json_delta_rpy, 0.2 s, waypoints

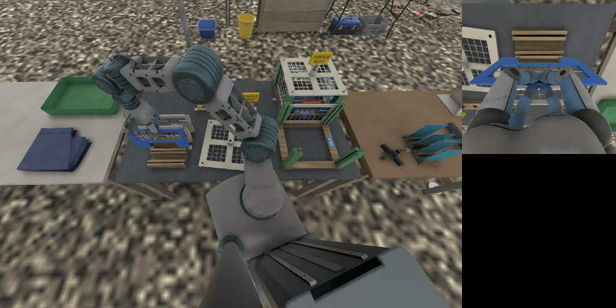R 488 333 968, 0 0 -100, 90 44 1, 7, tips 0 -13 156, 12 0 156, 0 13 156, -13 0 157. Base. Camera -1 142 1534, 41 -15 -90, -34 -94 0

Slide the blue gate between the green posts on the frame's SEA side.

{"arm": {"position": {"x": -3.5, "y": -21.0, "z": 41.9}, "rotation": {"roll": -0.5, "pitch": 0.2, "yaw": -2.0}, "grip": 0.00, "thumb": {"thumb_x": 0.0, "thumb_y": 23.6, "thumb_z": -15.7}, "index": {"index_x": -35.7, "index_y": 0.0, "index_z": -29.0}, "middle": {"middle_x": 0.0, "middle_y": -36.7, "middle_z": -29.2}, "ring": {"ring_x": 37.7, "ring_y": 0.0, "ring_z": -30.1}}}
